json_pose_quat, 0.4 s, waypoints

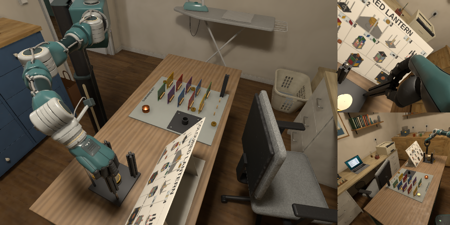R 153 -823 227, 0 -3 -100, 86 -52 1, 16, tips 15 29 124, 24 60 125, 6 59 126, -10 36 63, -22 41 52. Base. Camera 286 -1146 769, 11 71 -70, 99 -13 2
{"arm": {"position": [0.153, -0.823, 0.227], "rotation": [0.011, 0.871, 0.491, -0.009], "gripper": 0.016, "thumb": [0.015, 0.029, 0.124], "index": [0.024, 0.060, 0.125], "middle": [0.006, 0.059, 0.126], "ring": [-0.010, 0.036, 0.063], "little": [-0.022, 0.041, 0.052]}, "base": [0.000, 0.000, 0.000]}

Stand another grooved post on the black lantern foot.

{"arm": {"position": [0.153, -0.823, 0.164], "gripper": 0.001, "thumb": [0.018, 0.053, 0.115], "index": [0.022, 0.047, 0.120], "middle": [0.005, 0.046, 0.120], "little": [-0.021, 0.041, 0.052]}}
